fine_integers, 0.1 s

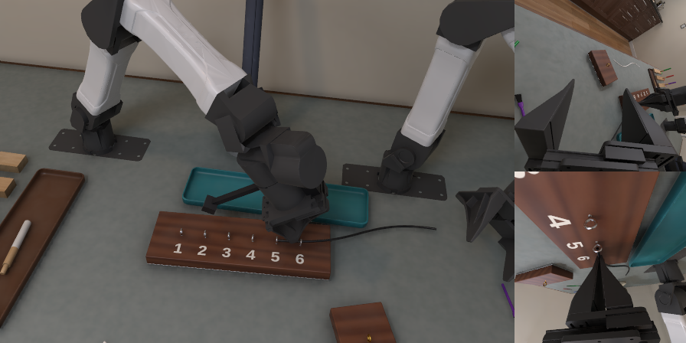R 269 121 44, -7 52 -85, -99 -13 0, 2. L 315 405 125, 68 -60 -42, -33 -76 55, 75. Camera 799 140 702, -71 -10 -70, -16 99 2
26858,12068,4445,-20429,17973,5794,165,31516,40549,12470,21881,-719,10865,7500

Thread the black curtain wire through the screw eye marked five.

26878,11562,4393,-20465,18001,5782,11,31487,40546,12451,21868,-703,10873,7500
